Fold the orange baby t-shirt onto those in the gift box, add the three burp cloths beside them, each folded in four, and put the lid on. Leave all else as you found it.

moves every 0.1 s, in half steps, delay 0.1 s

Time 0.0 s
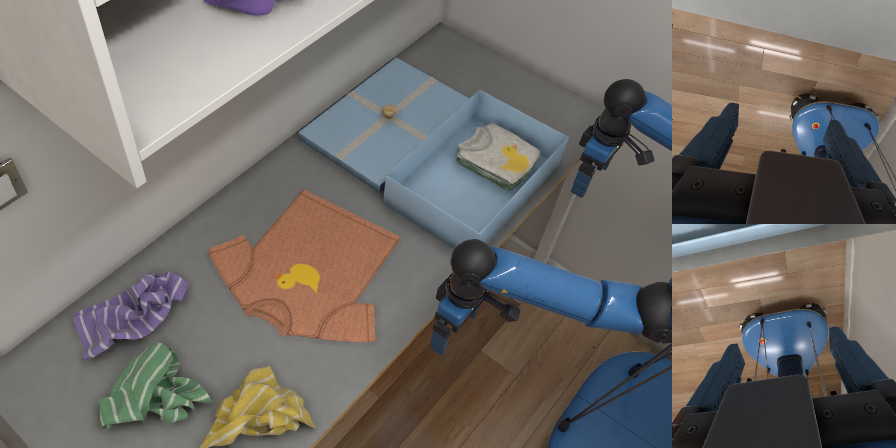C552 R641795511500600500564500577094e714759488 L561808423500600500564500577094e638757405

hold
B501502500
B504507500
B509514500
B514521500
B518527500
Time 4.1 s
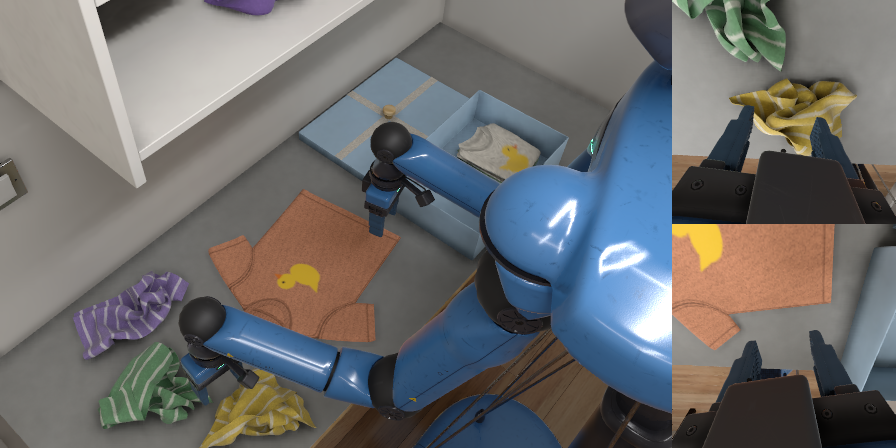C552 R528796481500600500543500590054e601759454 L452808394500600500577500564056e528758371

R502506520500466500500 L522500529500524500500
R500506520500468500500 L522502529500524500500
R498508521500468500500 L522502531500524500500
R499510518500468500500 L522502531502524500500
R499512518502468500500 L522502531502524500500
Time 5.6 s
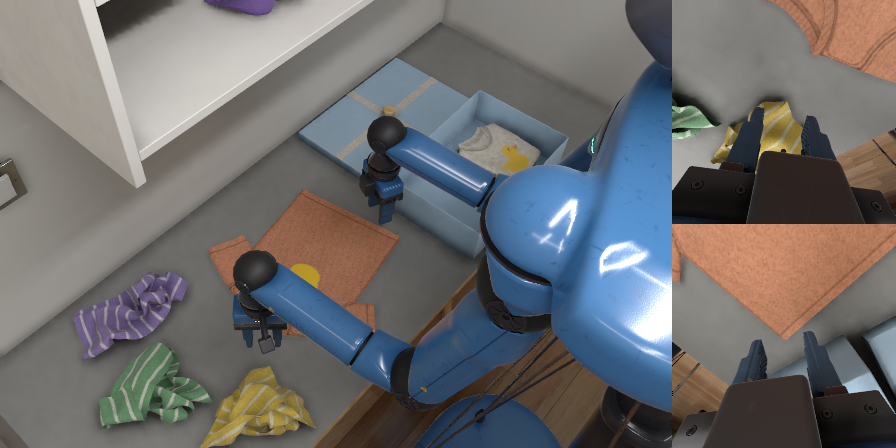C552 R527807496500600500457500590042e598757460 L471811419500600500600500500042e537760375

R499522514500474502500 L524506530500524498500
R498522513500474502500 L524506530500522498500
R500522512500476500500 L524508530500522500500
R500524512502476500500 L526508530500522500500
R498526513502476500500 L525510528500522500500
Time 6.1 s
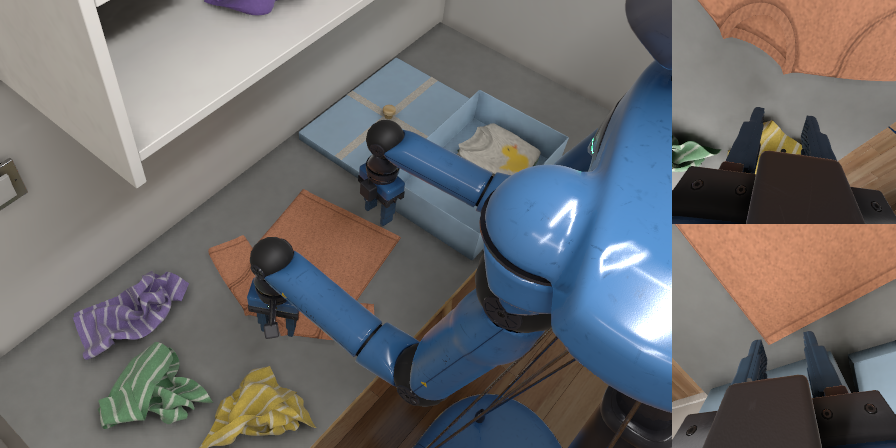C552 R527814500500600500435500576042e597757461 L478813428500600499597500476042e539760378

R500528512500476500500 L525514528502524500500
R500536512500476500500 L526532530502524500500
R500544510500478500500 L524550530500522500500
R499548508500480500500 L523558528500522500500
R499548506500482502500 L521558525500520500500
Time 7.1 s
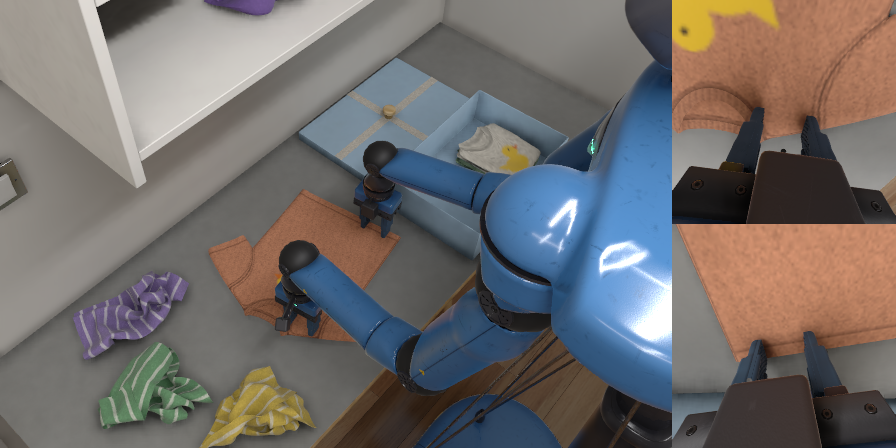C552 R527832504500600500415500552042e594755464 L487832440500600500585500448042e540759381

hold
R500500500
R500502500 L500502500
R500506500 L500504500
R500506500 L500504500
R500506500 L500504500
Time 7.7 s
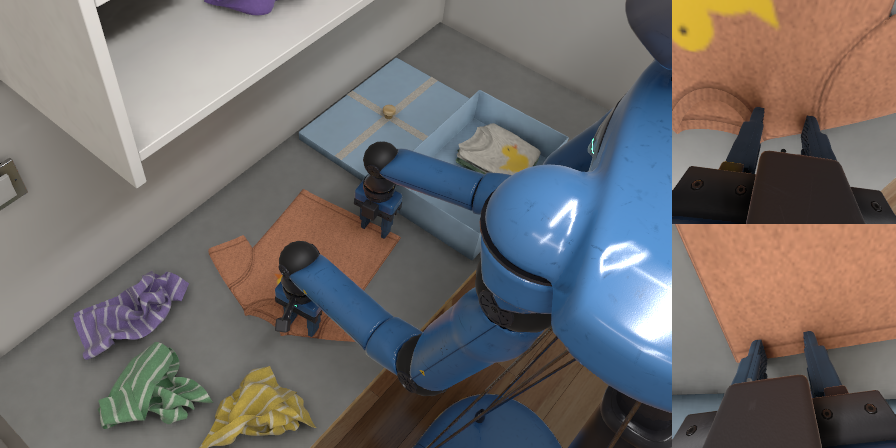C552 R527833504500600500415500553042e594755464 L487833440500600500585500448042e540759381

R500506500
R500506500 L500502500
L500504500
L500506502
L500508502
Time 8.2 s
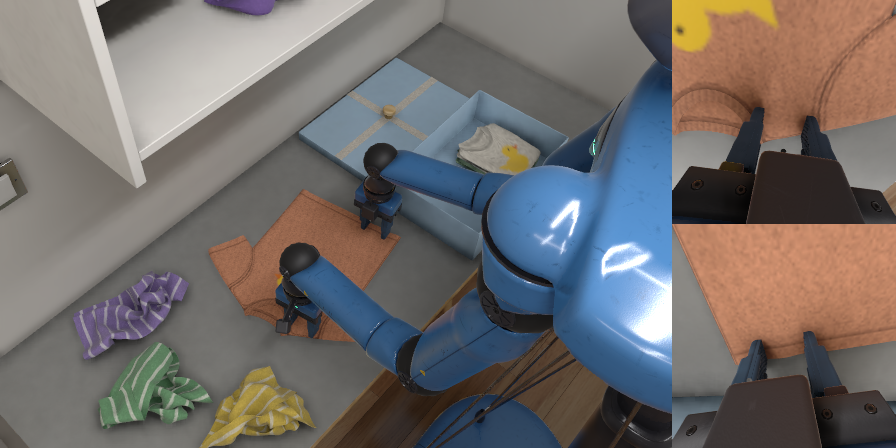C552 R527833504500600500415500553042e593755465 L488833439500600500585500448042e540759381

R500508500 L500508500
L500508500
hold
hold
R500506498500500500490 L500508500500502500490
R500508498500500500490 L500508500500502500490
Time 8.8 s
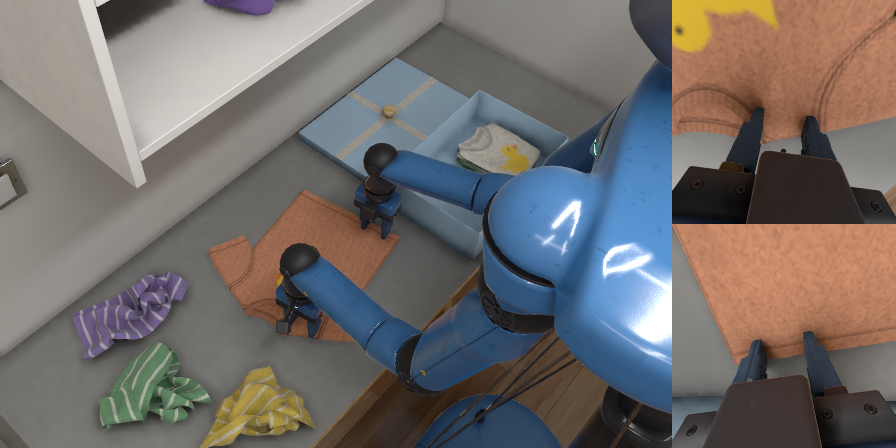C552 R527833504500600500415500553042e593755464 L487834440500600500585500448042e540759381

R500508500498500500490 L500508500498500500490
L500508500498500498490
R500506500500500500490 L500508500500500498490
R500508500500500500490 L500508500500500500490
R500508500500500500490 L502508498500500500490
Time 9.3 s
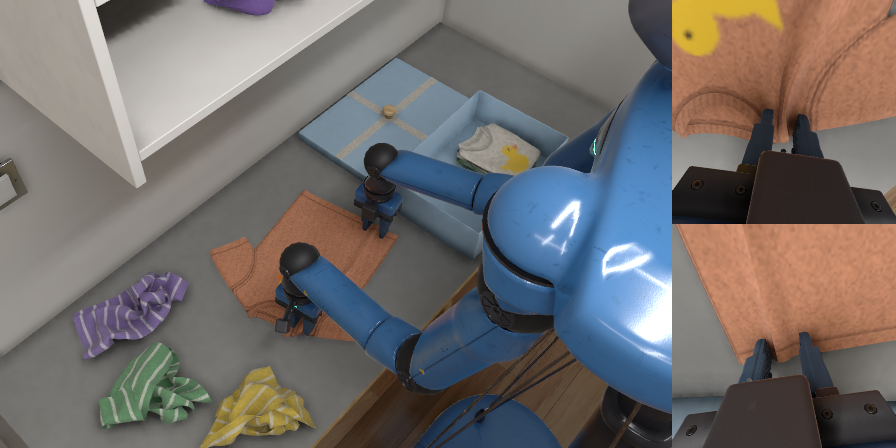C552 R527833504500600500415500553033e594755464 L487834440500600500585500447024e539759382

R502508500500500498490 L502508498500500498491
R502506500500500498490 L502508498498500498493
R502506500500500500490
R502508500498500500493
R502508500498500500493 L502510498
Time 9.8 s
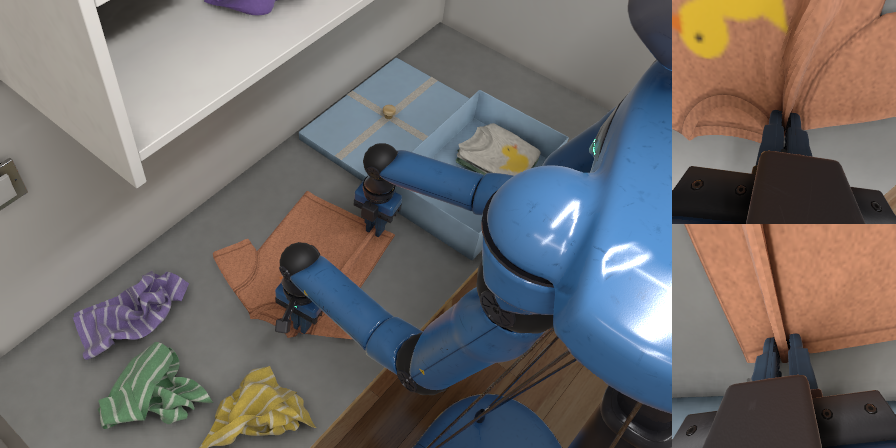C552 R527833504500600501415500553014e594755464 L487834440500600500585500447007e539759382

R502508500500500500493
L502508498
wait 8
R502510500
hold
hold
R502508500 L502510498
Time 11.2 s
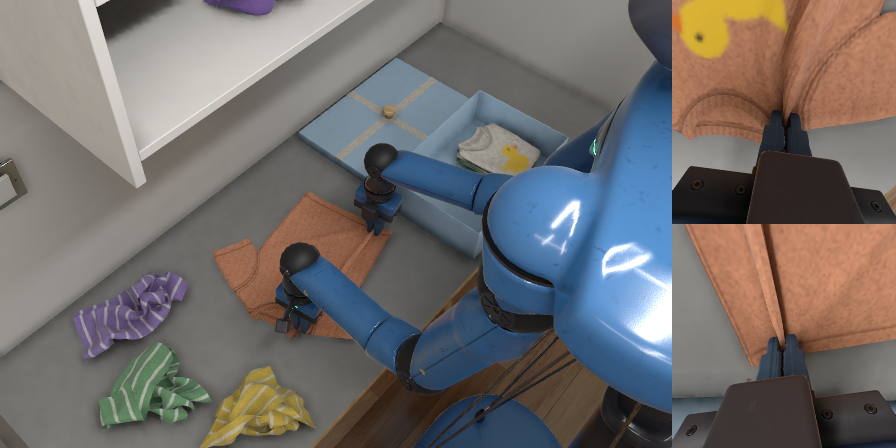C552 R527833504499600500415499553007e594755464 L487834440500600500585500447007e539759382

hold
hold
R502510498 L502508498
hold
hold
R502508500
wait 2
R502510500 L502510498
hold
L502508498
R502508500
hold
L502510498
R502510498
L502508498
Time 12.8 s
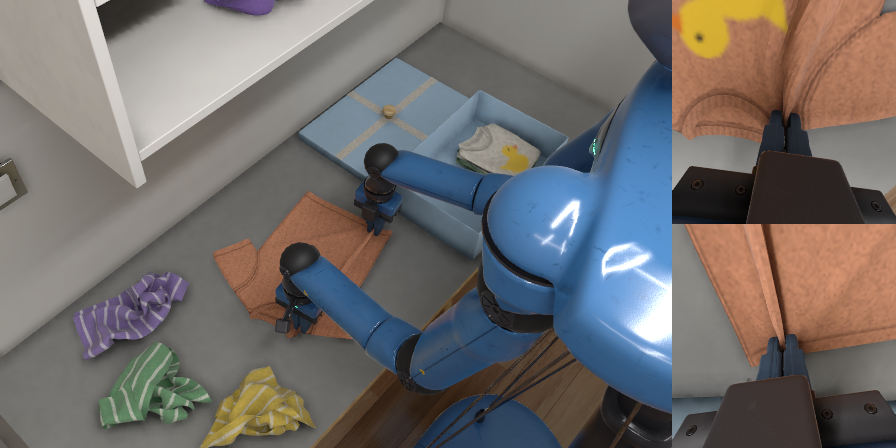C552 R527833504499600500415499553007e594755464 L487834440500600500585500447007e539759382

hold
R502508500
hold
R502510500 L502510498
hold
L502508498
hold
R502508500
L502510498
hold
R502510498
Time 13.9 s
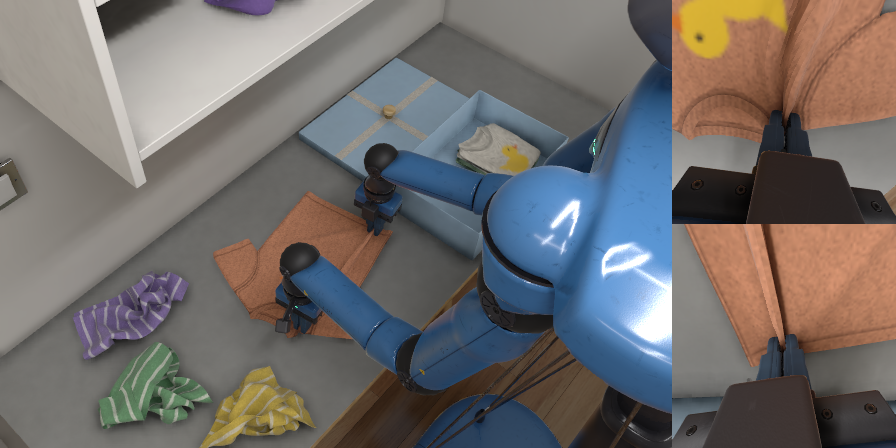C552 R527833504499600501415499553007e594755464 L487834440500600500585501447007e539759382

L502508498
hold
hold
hold
R502508500 L502510498
hold
hold
R502510500 L502508498
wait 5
R502504498 L502504498
R502492500e498482500 L502490498e500482500
R502474500e496462503 L500472498e500464500
R500456500500500500495e498454500 L500456500500500500495e500456500
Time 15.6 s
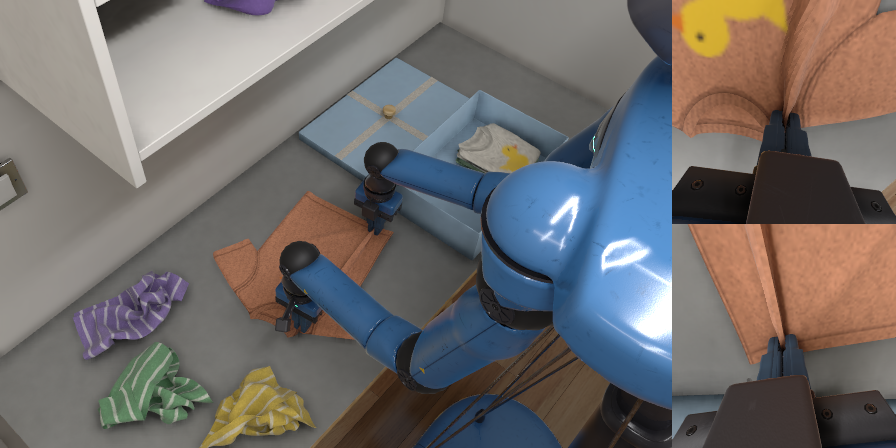C552 R527831504500600500415500553006e594751464 L487831440500600500585500447006e540755382

R502450498e500458500 L502452500e502458498
R502454498e500458500 L502456498e502458500
R502468500e496458503 L502468498e498460500
R500486500e496474503 L500486500e498476500
hold
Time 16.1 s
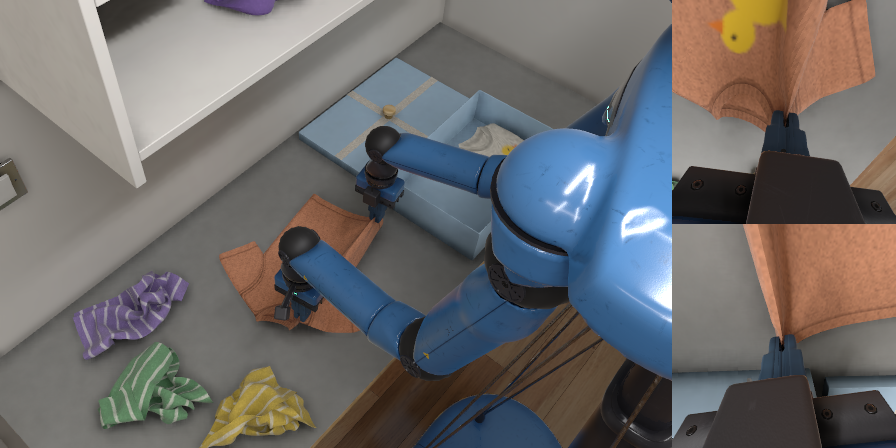C552 R527821504500600500415500553004e593741464 L488821439500600500585500447003e540745382

hold
hold
hold
hold
L500498500
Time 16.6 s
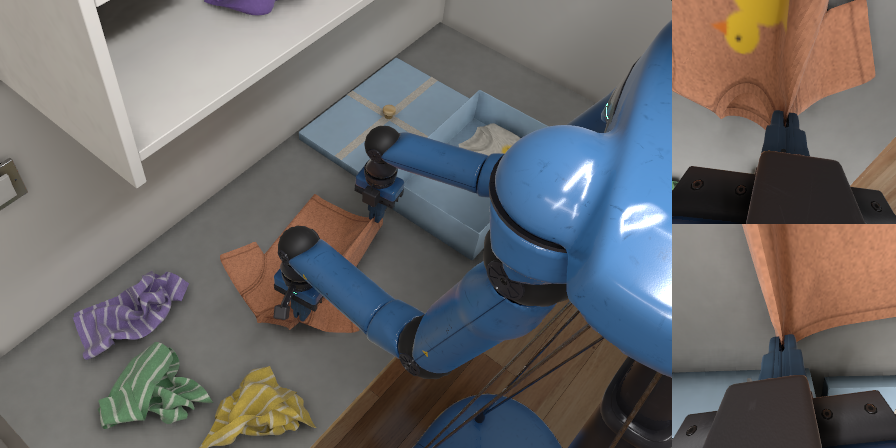C552 R527821504500600500415500553004e594741464 L487821440500600500585500447003e540745382

hold
hold
hold
R500488500 L500488500
R500476500 L500476500502500502500
R502464500502500502500 L502464498503500504500
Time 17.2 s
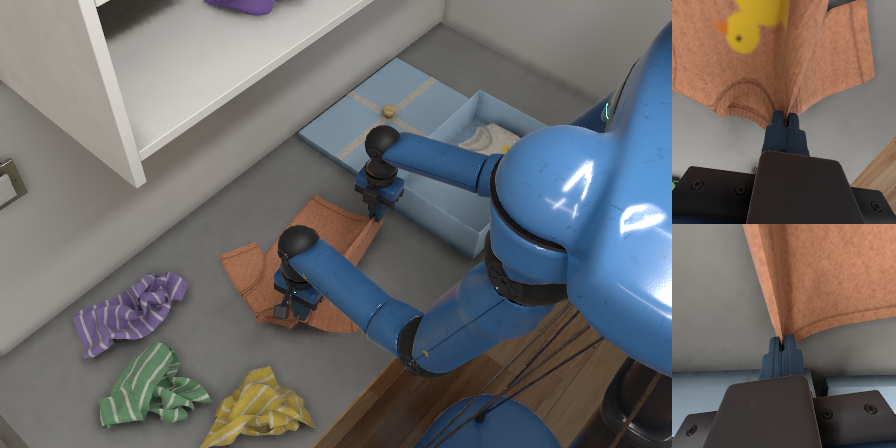C552 R527819504499600500415499553004e594741464 L487819440500600500585500447003e540746381

R504456497503502504500 L502456498503500504500
R504450497503502506500 L502452498503502504500
R506448497505502505500 L502448500505502505500
R505446495505502505500 L502446500505502505500
R507448495505502505500 L502448498505502505500
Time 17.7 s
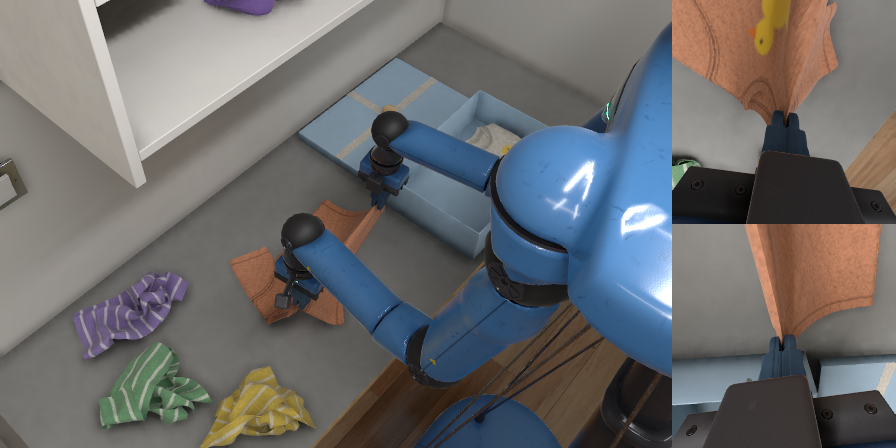C552 R528806503495600504416494554004e600744460 L488806440495600504584506446003e544747377

R507448495505502505500 L500448498505502507500
R509450492505504505500 L501450496505502507500
R509450492505504507500 L503450495505502507500
R509452492506502509500 L503450495505504507500
R512452490506502509500 L505450493506504509500
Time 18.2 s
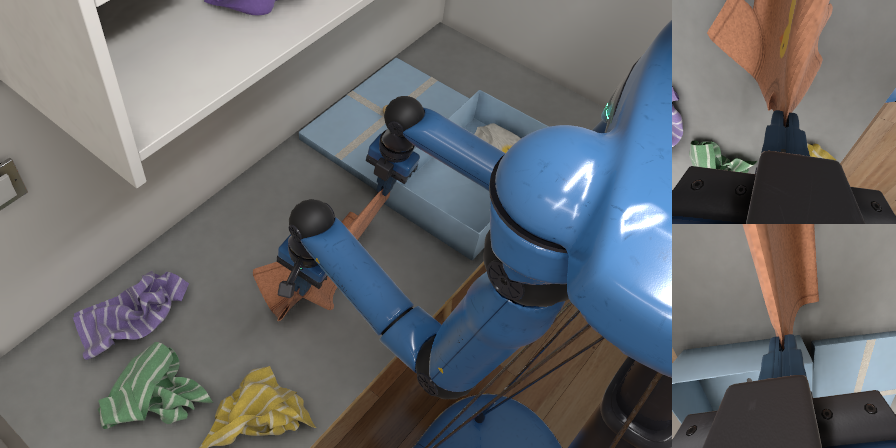C552 R530793502490599509418487555004e605746457 L488793439490599509583514446003e546748374

R516452485508504509500 L506452491506502511500
R517450483508504511500 L510452488508504511500
R519452480508504513500 L512452486508504511500
R522454478508504511500 L513452483508504513500
R522456476508504511500 L515456481508504513500
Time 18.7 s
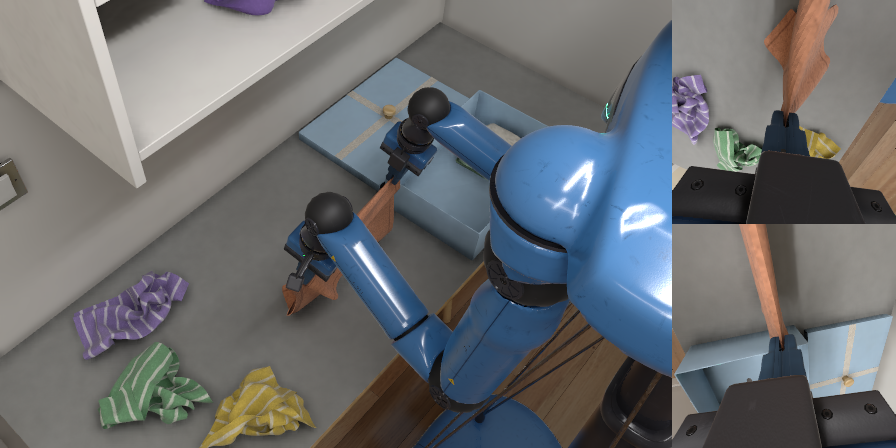C552 R534780497480597516422475557004e613748452 L490780436481597516579525444003e551749369

R524458475508504511500 L517458481508504511500
R526462477508504511500 L517462481508504511500
R526466475506502509500 L519468480506504509500
R527470473505502507500 L521470480503502508500
R531472472505502505500 L524472477503502506500
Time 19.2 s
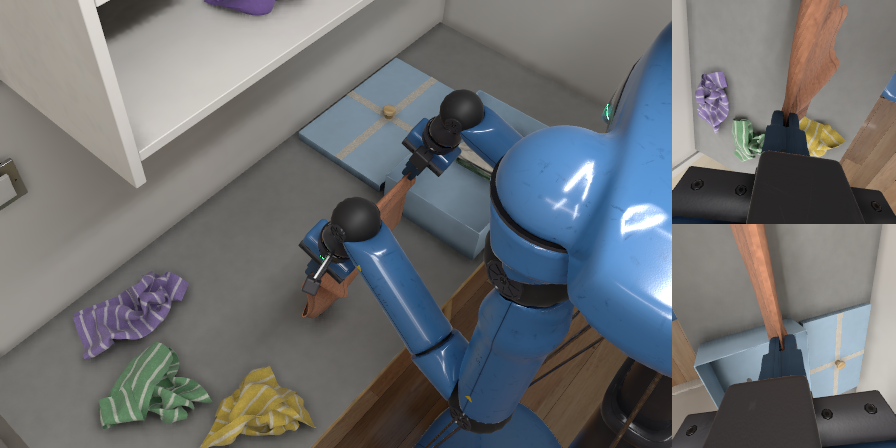C552 R541769491471593524427463557004e623749447 L495769431471593524573537443003e558749361

R533474471503504506500 L528476475505502505500
R535478469503504506500 L529478472503502506500
R535480467503502506500 L531478472503502506500
R535482469 L531482472503502506500
R533486471501502504500 L530486474
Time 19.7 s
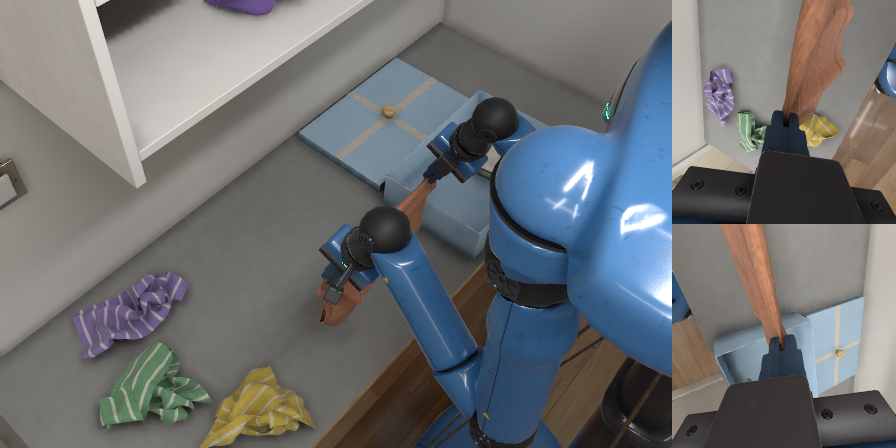C552 R550762482467590528430457557004e635748442 L502762424467590528570543443003e565748353

R526490477 L523490480500502502500
R519494482 L517494485500502502500
L509498492
R502500498 L502500498
hold
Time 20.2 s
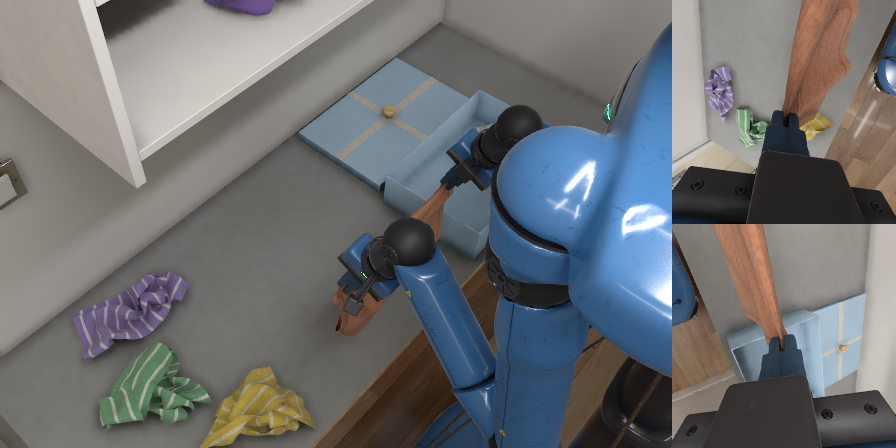C552 R556760477466590529431455558004e643747441 L508760419465589529568545443003e569746345

R500498500502500502500
hold
hold
hold
R504508497 L504506497
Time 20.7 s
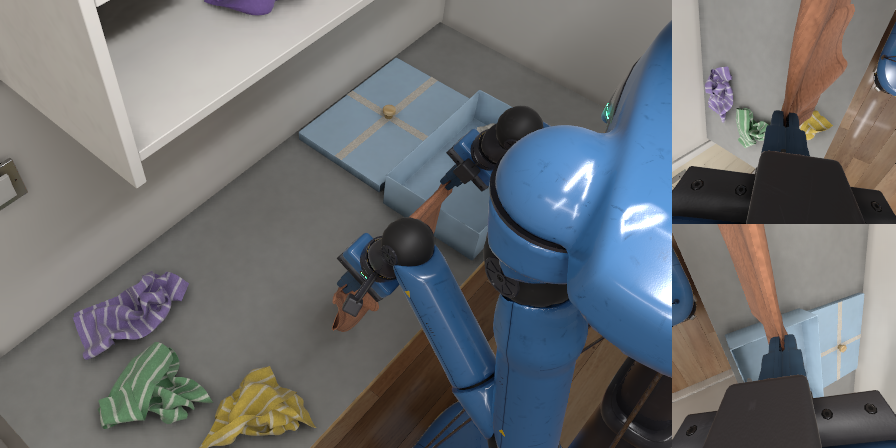C552 R556759477465589529432455557004e643747441 L508760419465589529568545443003e569746345

R505518495498500498500 L505516495
R505524495 L505522495
R505528495 L504526497500500498500
R504530497 L502528500
R498528502498500498500 L496528503498500498500
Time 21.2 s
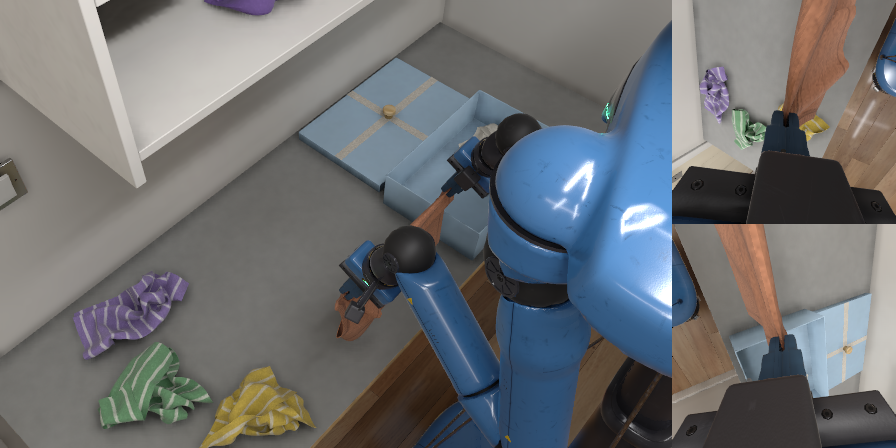C552 R557765475466590528431456558004e648746440 L509765418466590529569544443003e572745342

R488526510497500496500 L488524510
R479522518 L479522518498500498500
R473522521498500498500 L473522521
R472522523498500498500 L472522523500500498500
R474522523497500496500 L474522523497500496500
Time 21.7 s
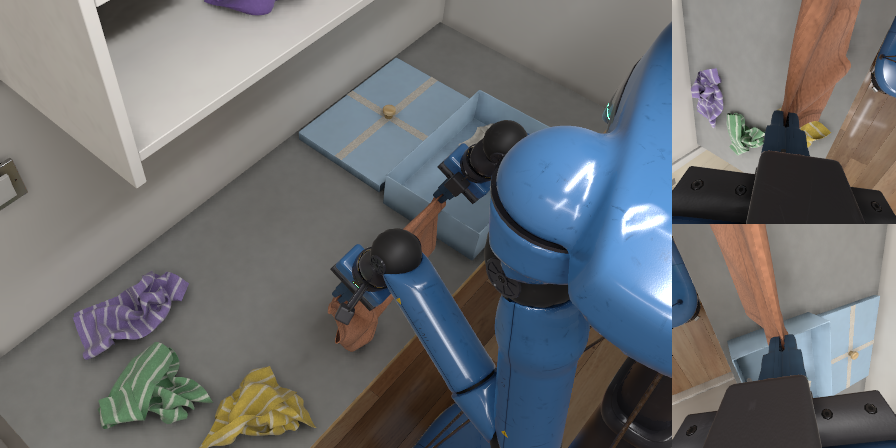C552 R553772479468591526430459559004e641747440 L504772422468591527570542442003e569747347

R477522520 L477522520
R479524518498500498500 L479522518498500498500
R479524516498500498500 L479524516498500498500
R479524516497500496500 L479524516499500496500
R481526518 L479524518499500496500
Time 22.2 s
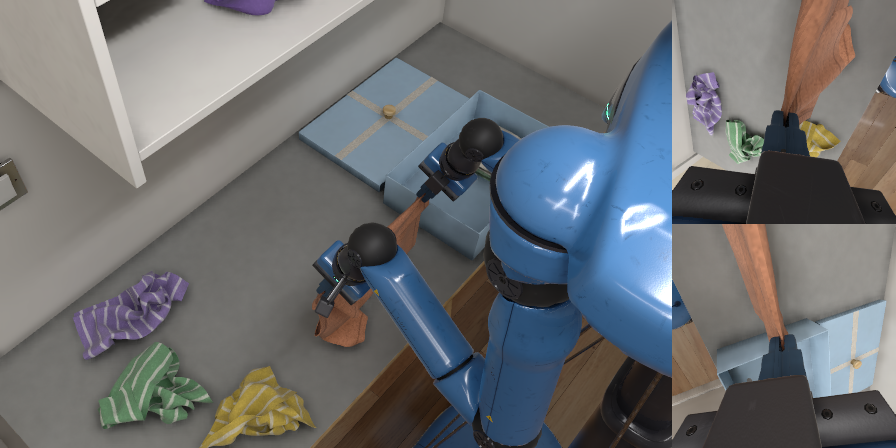C552 R546779485471592524429462559004e634749442 L498779427470592525571539441003e564748354

R481526518498500498500 L479524518498500498500
R481526516497500496500 L481526518498500498500
R479524516 L481524518497500496500
R481524518497500496500 L479524516497500496500
R481524518497500496500 L479524516497500496500
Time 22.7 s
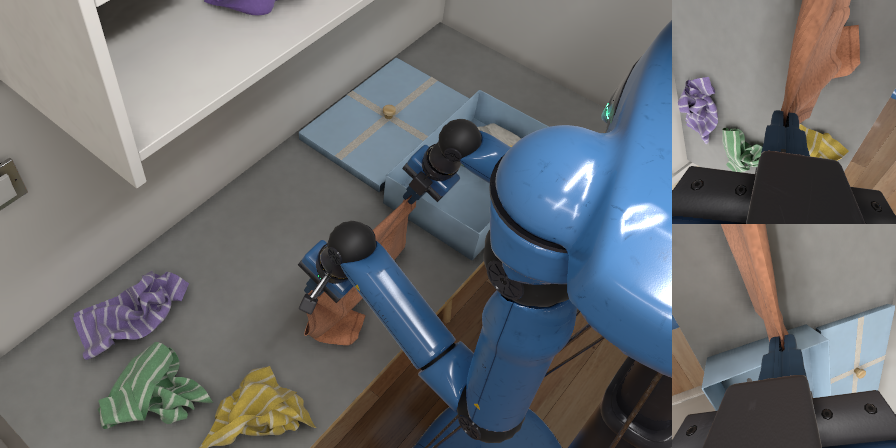C552 R541786490473594522428465560004e627749445 L492786432473594523572535440003e558749361

R479526516497500496500 L481524518497500496500
R479526516497500496500 L481526518497500496500
R481524518497500496500 L479526516498500498500
R481524518497500496500 L479524516498500498500
R481524516497500496500 L481524516495500497500
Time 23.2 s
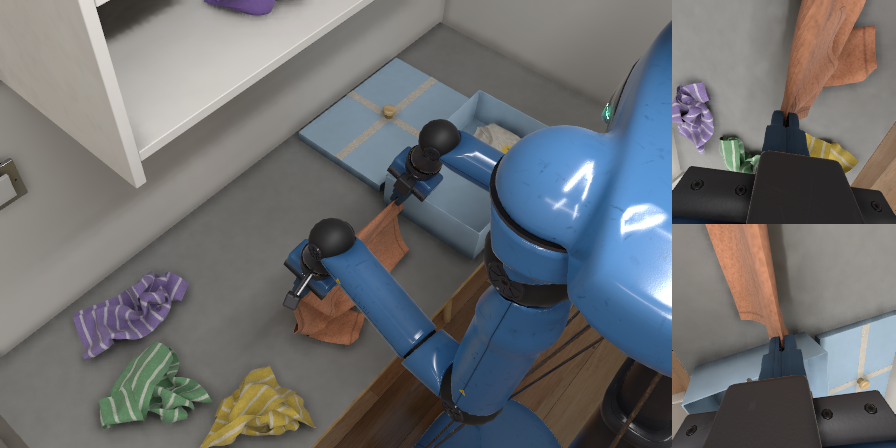C552 R535794494477595519427470561004e619749449 L486793437476595520573531439003e553749367

R481526516497500496500 L481524518495500497500
R481526518497500496500 L481524516497500496500
R483522515497500496500 L483522515497500496500
R484520513495500497500 L484520513497500496500
R488516510 L488516510497500496500
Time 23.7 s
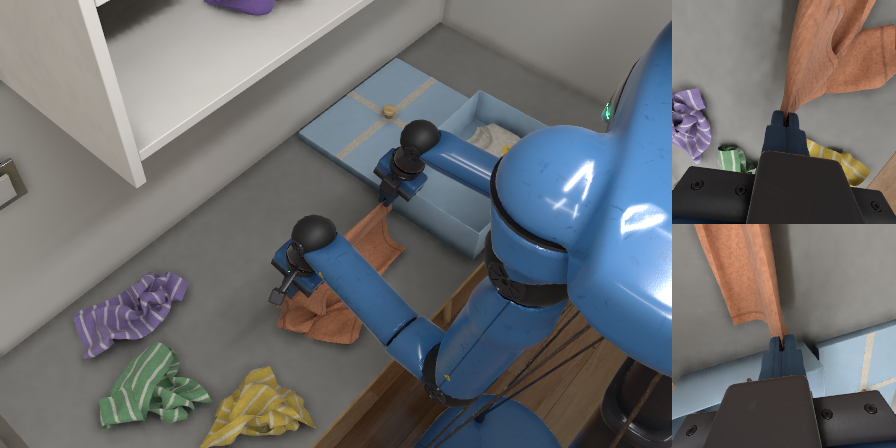C552 R529801499480597516426475562004e611748453 L481800441480596517574526438003e547748373

R491512508 L489510508
L496506503
R500500500500502498500
L502500500
hold
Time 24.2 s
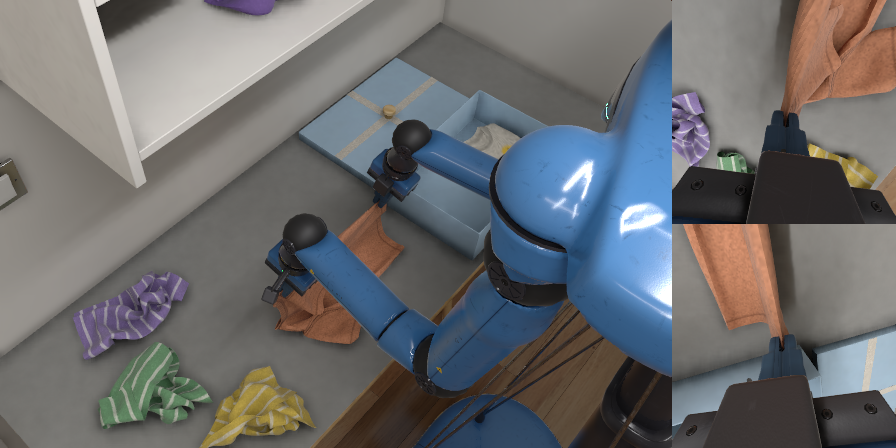C552 R528803500481597515426476562004e610747454 L479803443481597516575525438003e545747375

hold
hold
L500498500
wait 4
R500498500e500508500 Le498506502
Re500514500 L500498500e498514502
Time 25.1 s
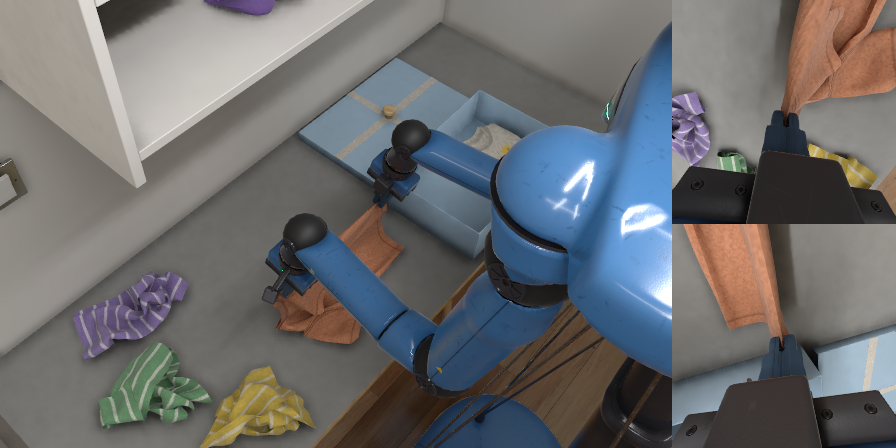C552 R528803500482597515426476563004e609748454 L479802443481597516575525438003e545748375

Re498520500 Le498518502
Re498522500 Le498522502
R500498500e498528502 Le496526503
Re496532503 Le497532505
Re496534503 Le495534505
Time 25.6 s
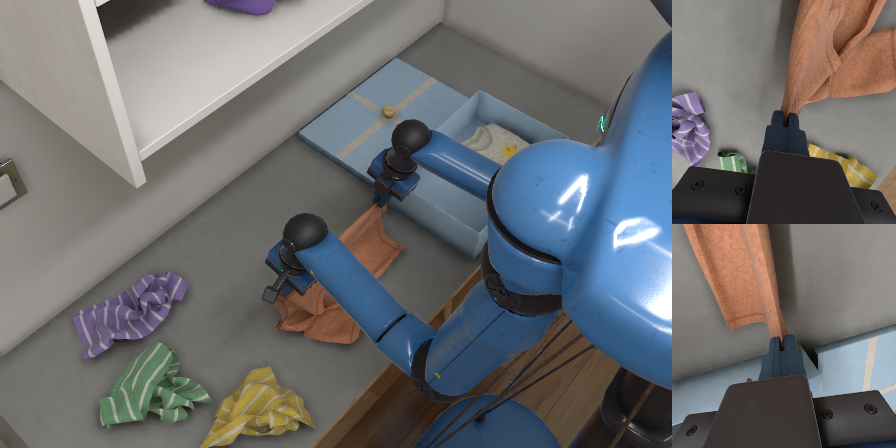C552 R528803500482597515426476563004e609755454 L479802443481597516575525438003e545755376

Re494536503 Le495536505
Re492538503 Le493538507
Re492540503 Le493540507
Re491540506 Le491540508
Re489540506 Le492538510
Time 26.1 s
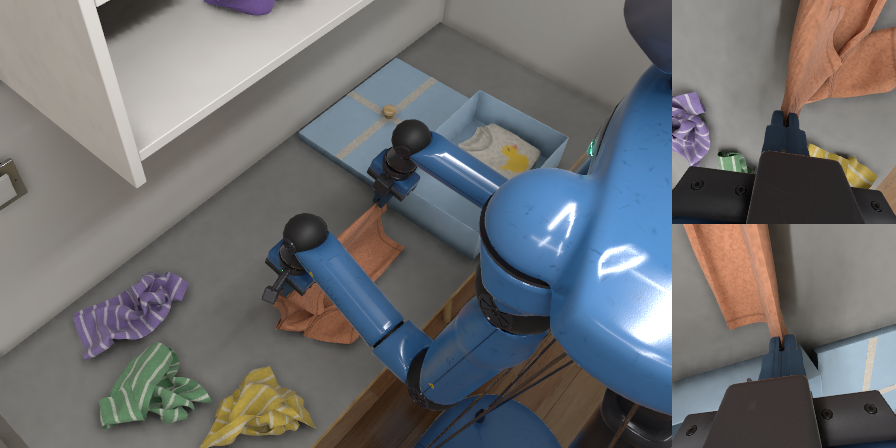C552 R528803500481597515426476563004e607765455 L479802443481597516575525438003e543765377

Re489538506 Le490538510
Re489538506 Le490538510
Re487538506 Le490538512
R500500500e487534506 Le490534512
Re489530506 L500500500e490530510
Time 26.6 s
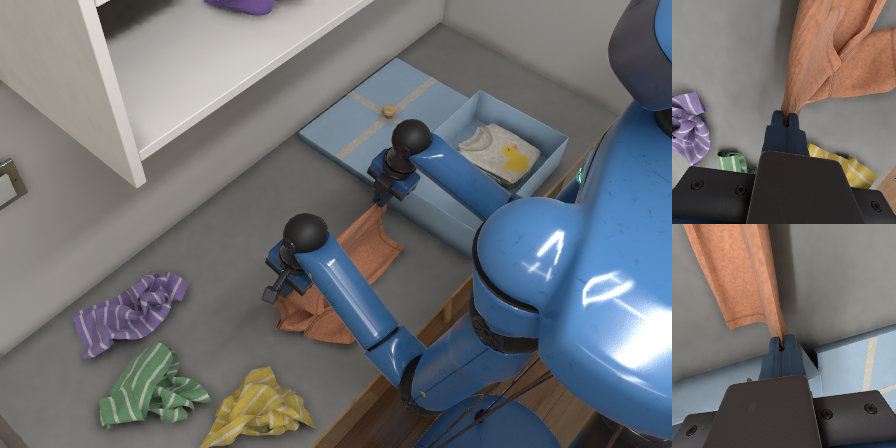C552 R528803500482597515426476563004e604776457 L479802443481597516575525438003e541776380

Re491526506 Le492524510
R500500500e491522506 Le491520508
Re492516503 Le493516507
hold
Re498508502 L500502500e496506503
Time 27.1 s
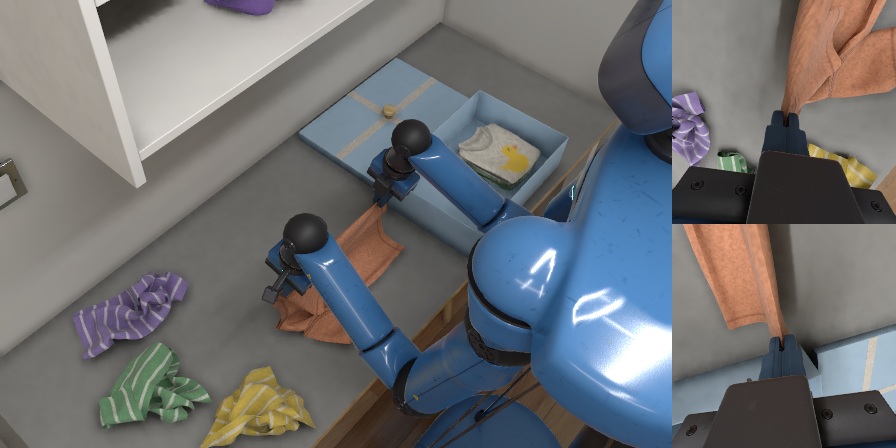C552 R528803500482597515426476563004e602781458 L479802443481597516575525438003e539781381

hold
hold
R500500500
hold
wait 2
R494504503 L496504503498502498500
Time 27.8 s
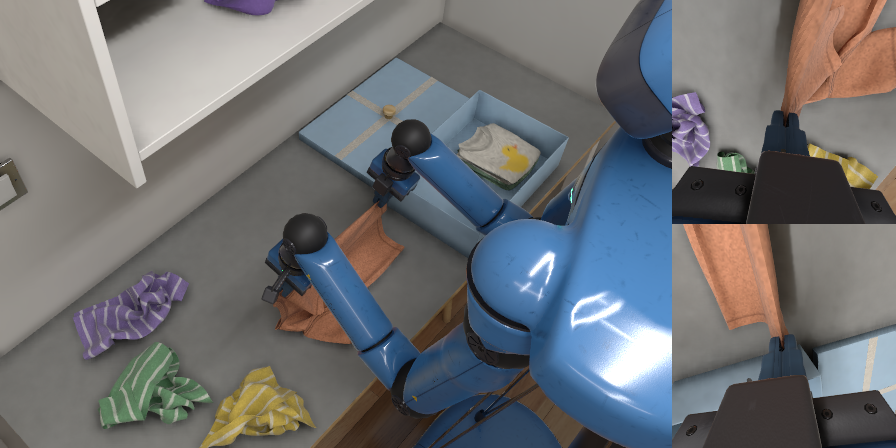C552 R528803500482597515426476563004e602781458 L479802443481597516575525438003e539782381

R489508508498500498500 L491508508
R486514513 L484512513497500496500
R483516517498500498500 L481518516
R479520520497500496500 L479520518497500496500
R477520520497500496500 L479522518497500496500
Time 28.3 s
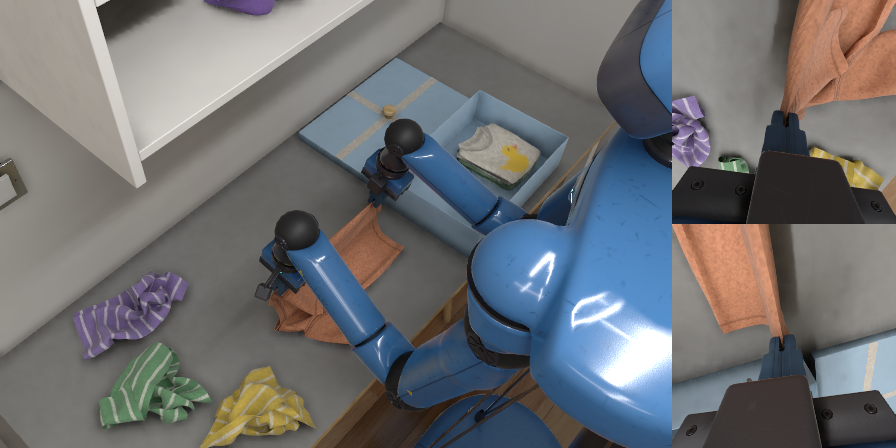C552 R524806503483598513425478563004e598780461 L476806446483598514575522437003e535780385

R475522519497500496500 L477522518497500496500
R475522519497500496500 L477522518497502496500
R477522520497500496500 L475520521497502496500
R477522520497500496500 L477522520495500495500
R477522518495500495500 L477524518495498495500
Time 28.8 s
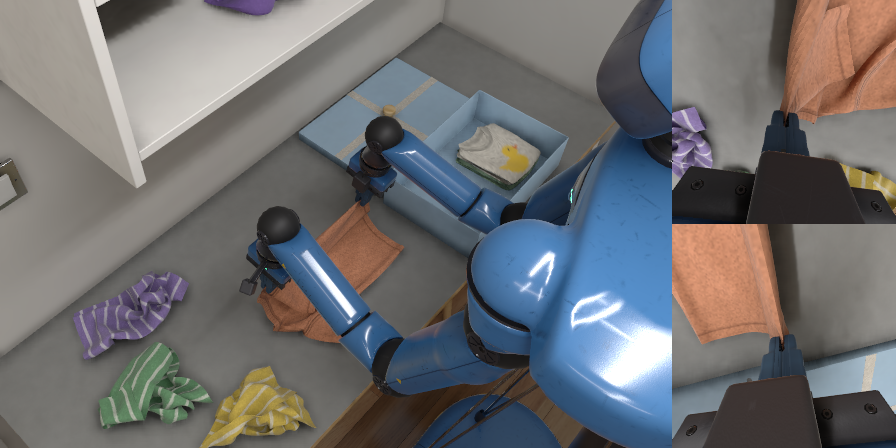C552 R518812508487598511425483563004e593777464 L470812451487599511575517436003e530777390

R477522518495500495500 L477522518497500496500
R477522518497500496500 L477522518497500496500
R479522518497500496500 L479524518495500495500
R479524520495500495500 L479522518495500495500
R477524520495500495500 L479522518495500495500
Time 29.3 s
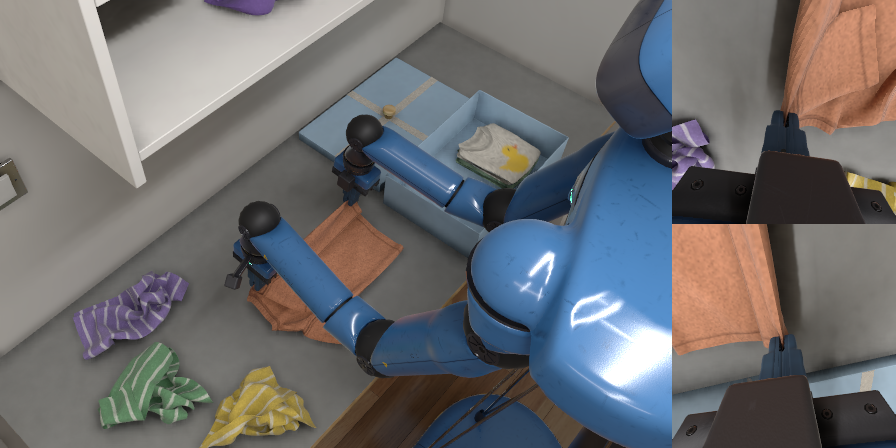C552 R512818514491599507424489564003e585772469 L463819456492599507576510436003e524772396

R479522518495500495500 L477524520495500495500
R479522518495500495500 L477524520495500495500
R477524518495500493500 L479522518495500493500
R477522518495500493500 L479522518495500493500
R479520516495500495500 L481520516495500495500
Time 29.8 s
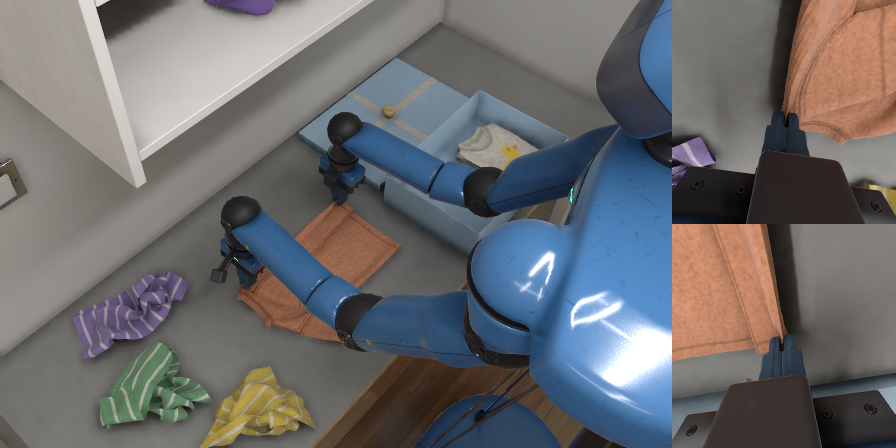C552 R505825519497600502423497564003e575764476 L457825461498600501576502436003e515764404

R482518513495500495500 L483518515497500494500
R488514512497500494500 L486516513497500496500
R492510510497500496500 L491510508497500496500
L496504503
hold
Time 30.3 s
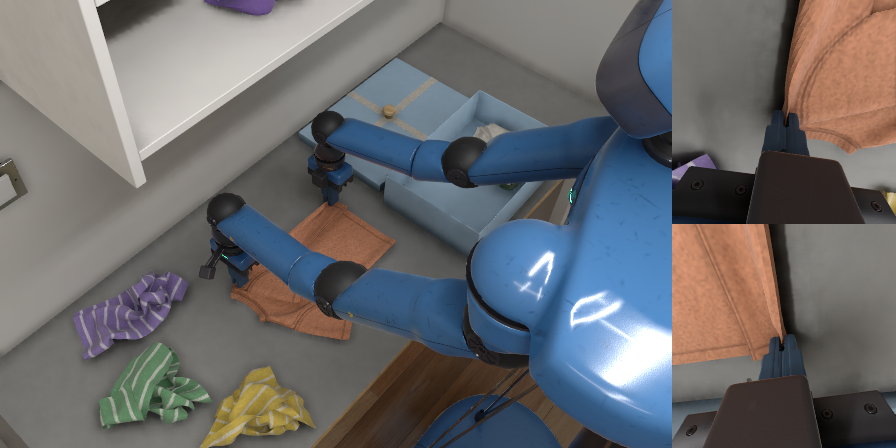C552 R501830523503600498423504564003e565751483 L453830465503600498576496436003e506752412

hold
hold
R500500500
R498500500500500500529 L498500500500500500528
R496500503 L496500503
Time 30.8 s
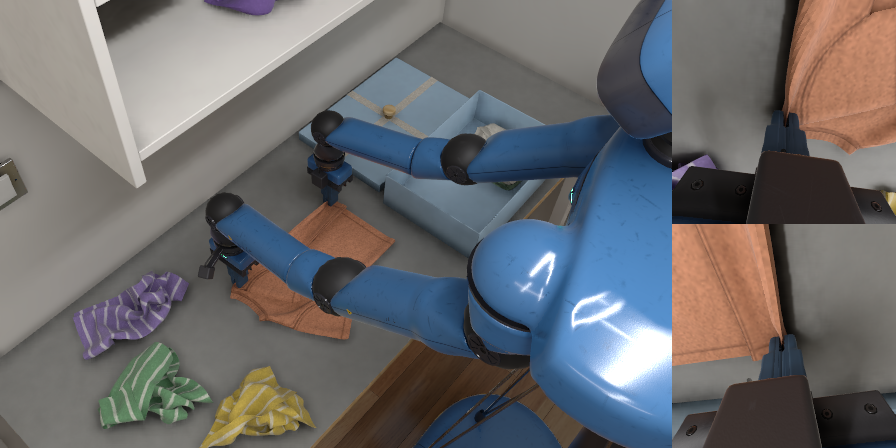C552 R501831523503600498423504564003e565750483 L453830465503600498576496436003e506752412

R495498505 L495498505
R495498505 L493498505
R495498505 L491498506
R493498505 L493498505
R493498505 L493496507500500502500
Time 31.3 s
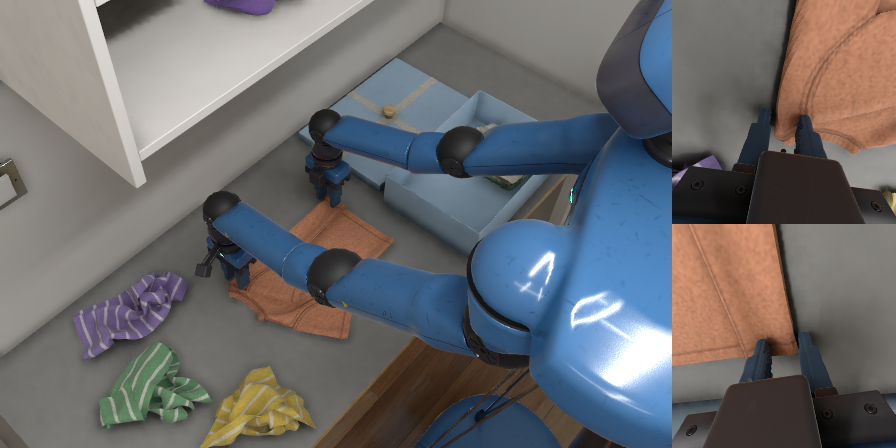C552 R499830524502600498423503564032e562747485 L451831466503600498576496436032e504748414

R493496507 L493496505
R495494505 L495494505
R496496503
hold
L500498500
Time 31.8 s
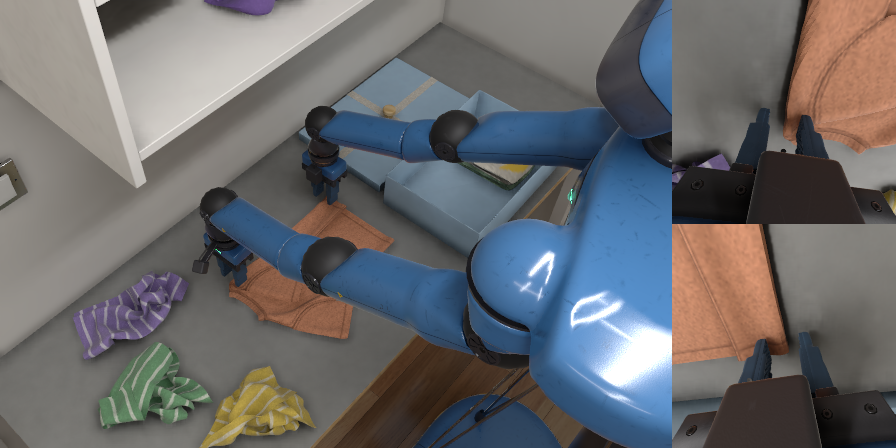C552 R498830525503600497423504564032e558739488 L450830468502600498576497436031e502744416

hold
hold
R500496500 L500496500
R500484500502500500500 L500484500
R502470498502500502500 L502472500
R507460493503500504500 L506460497502500502500
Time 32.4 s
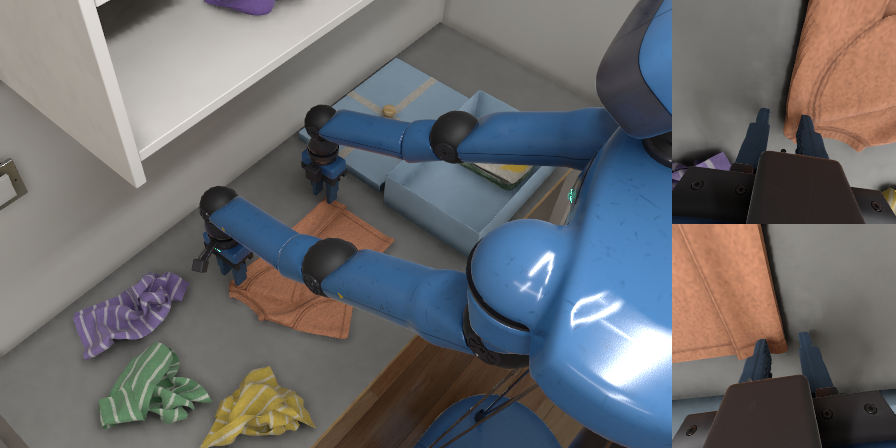C552 R497828526503600498423503564032e560742487 L449828468502600498576497436031e502745416

R513450492503500504500 L511450494503500504500
R518458487503500504500 L522458488503498504500
R523476480503500504500 L532474484503496504500
R531492472502500502500 L545488478505492503500
R539496466502500502500 L558494471505488503500
